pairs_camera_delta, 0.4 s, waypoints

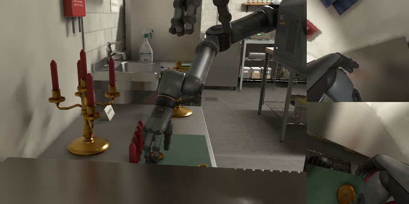R 20 150 846, 0 95 30, -50 26 -82, 67, tips 16 5 123, 27 88 125, 6 88 124, -13 40 67. L 94 -140 520, -1 95 30, 86 -15 49, 96, tips 17 13 122, 29 -106 123, 6 -107 125, -18 -107 121. Base. Camera 1280, 1 -95 -30

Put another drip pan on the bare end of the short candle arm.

R: position x=-2 y=+54 z=+18 rotation rx=-0.2 ry=-0.4 rz=+0.4 grip=+1 thumb thumb_x=+0 thumb_y=+1 thumb_z=+0 index index_x=+0 index_y=-1 index_z=+0 middle middle_x=+0 middle_y=-1 middle_z=+0 ring ring_x=+0 ring_y=+0 ring_z=+0 | L: position x=+0 y=+0 z=+0 | base forward=+0 left=+0 turn_left=+0.0
